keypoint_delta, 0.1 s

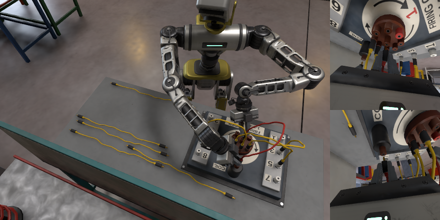R 259 853 355, 64 75 -14, 23 -2 97, 15. L 321 872 494, 11 83 -54, 98 0 21, 15. Base. Camera 1033, -4 80 59, 100 5 0

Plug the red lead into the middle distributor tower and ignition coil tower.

R500511500503500514497500486 L500511501486500497515500503 B500500500
